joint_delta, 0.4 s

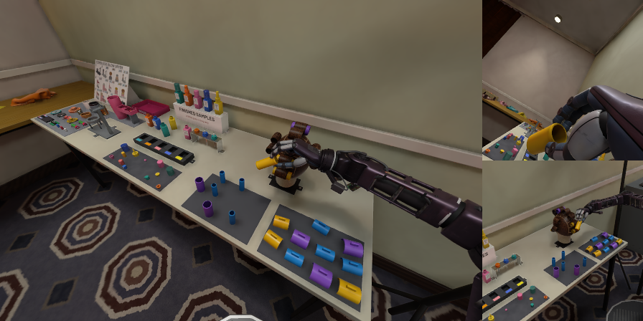R joints 65 63 -75 100 0 34 87, 506 -107 1006, 20 80 -56, 34 48 81, 20, tips 13 22 104, 20 55 105, 5 55 105, -9 35 47, -18 35 43. Torso joints 609. Base. Head 0 42. Camera 135 -4 1337, 74 0 -67, -1 -100 0

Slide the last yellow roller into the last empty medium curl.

R307576647471724621334485t501514496i499495499m500493497r500500500l500500500 B500500500
